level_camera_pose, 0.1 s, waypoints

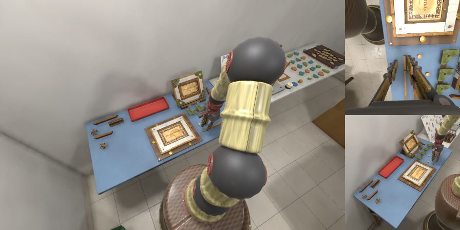R 220 818 496, -1 100 0, -44 0 90, 28. Base. Camera 899, 0 81 58, 100 0 0
R555705374499600500456500590028 B500500500

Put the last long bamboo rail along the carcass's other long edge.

R569705382500600500455500589028
